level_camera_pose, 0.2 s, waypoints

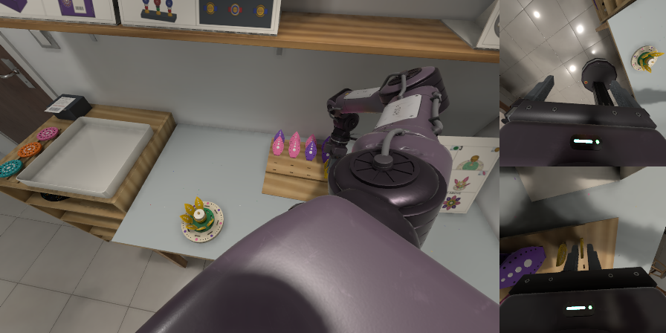R 334 657 469, -8 92 -40, -18 -40 -90, 16. L -462 297 -8, 0 100 0, 71 0 71, 110. Base. Head -45 54. Camera 719, 0 81 59, 100 0 0
R584664367492592460482460410016 L384574248500600500571500571110 B500500500 E500500

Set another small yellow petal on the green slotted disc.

R584664367492592461482460410000
